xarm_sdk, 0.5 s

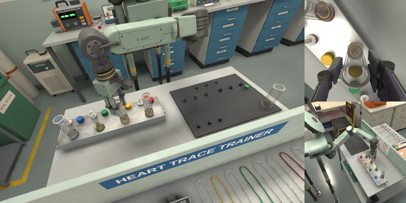R 648 -246 139, 0 0 -100, 79 -61 0, 44. Base. Camera 1040 -175 521, -69 11 -71, 26 96 -11
arm.set_servo_cartesian([648.0, -246.1, 139.5, 179.8, 0.0, 52.6])
arm.set_gripper_position(309)
base.move(0.0, 0.0, 0.0)

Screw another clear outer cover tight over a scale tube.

arm.set_servo_cartesian([647.3, -245.9, 139.0, 179.8, 0.0, 55.4])
arm.set_gripper_position(210)
base.move(-0.1, -0.1, 0.0)
